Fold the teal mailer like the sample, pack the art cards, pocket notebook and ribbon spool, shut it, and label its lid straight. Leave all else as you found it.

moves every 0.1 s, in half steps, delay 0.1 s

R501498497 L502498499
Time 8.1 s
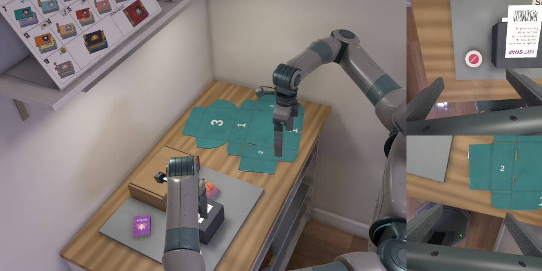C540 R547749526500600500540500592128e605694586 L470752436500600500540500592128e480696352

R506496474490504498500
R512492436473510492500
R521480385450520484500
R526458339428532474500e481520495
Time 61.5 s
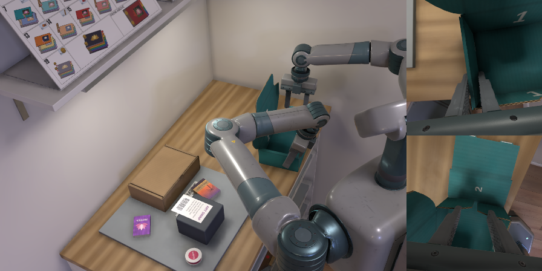C540 R567770585493599492593503462054e649692559 L551781531470594514541500591014e494706488

hold
hold
hold
hold
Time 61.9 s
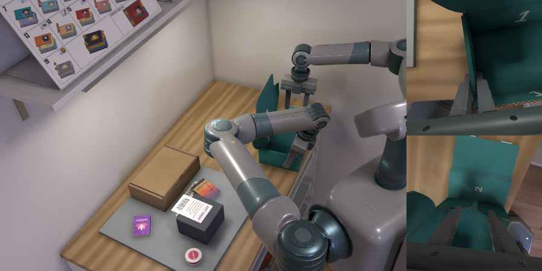C540 R567770585493599492593503462054e649692559 L551782530470594514541499591010e493706488

hold
hold
hold
hold
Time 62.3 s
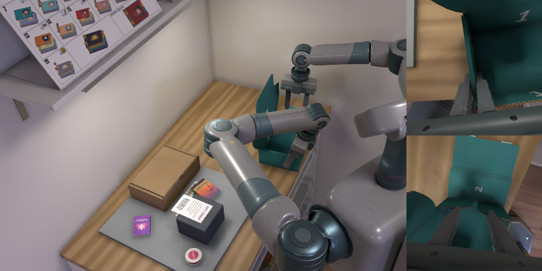C540 R567770585493599492593503462054e649692559 L551782530470594514541499591010e493706488

hold
hold
hold
R500526496498496496500
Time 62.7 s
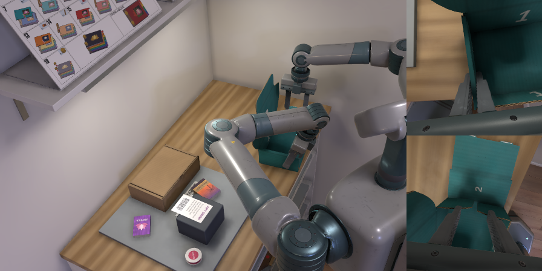C540 R567770585493599492593503462054e649692559 L551782530470594514541499591009e493706488

R504490490497486499500 L499506498
R507454475496472506500
R488438446496446517500 L501506497
R464432415496424528500e526492495
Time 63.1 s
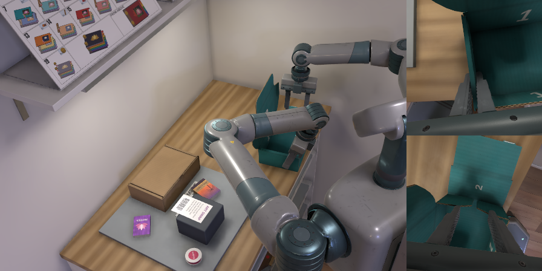C540 R567768583493599490595504470058e650692558 L550782531470595513541500591010e494706488

R444452391496410532500e506502500
R430472380497404534460e491516504
R424486376498402536460e479528507 L499500498
R421492373496402536460e471534508
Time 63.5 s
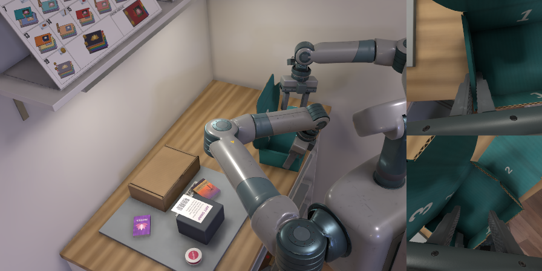C540 R558760567482597482596521517044e653691558 L551782530470595513541500591009e494706488

R424498371496402536471e458538509
R429506372494400537500e452546509
R436526377496400536500
R445546391496406536500
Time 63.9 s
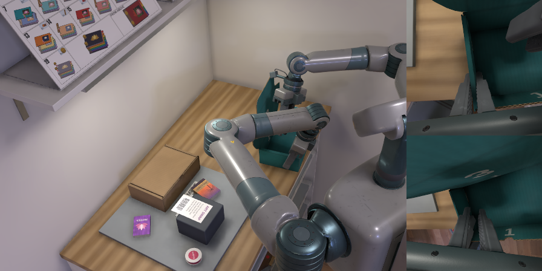C540 R547761547477592469568538563018e648696559 L551782530470595513541500591009e494706488

R463552422496432528500 L499504498
R483552455 L499510498
R498552479499484507500 L499518498
R507554491 L501528497
